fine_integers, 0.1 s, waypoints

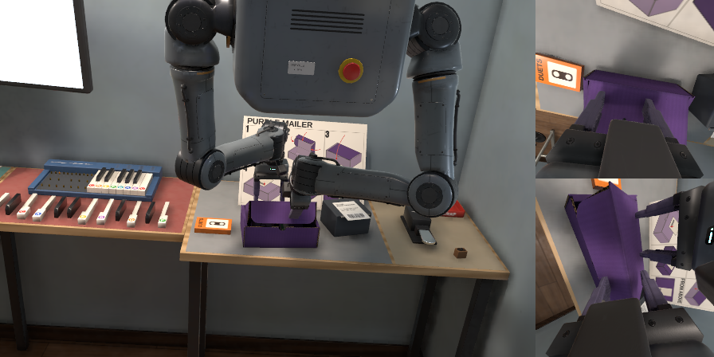R 276 -41 132, 61 1 -79, 79 1 61, 55. L 368 18 105, 0 0 -100, 1 -100 0, 68. Base. Camera -1094 212 835, 90 -11 -41, -9 -99 8
27557,-4140,13224,18323,18565,6340,5516,36768,1828,10511,31378,123,30,6843,0,0,0

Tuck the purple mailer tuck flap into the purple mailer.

28580,-4163,12063,18335,18457,6409,5501,36488,1941,10078,31453,90,12,6838,8,-68,1
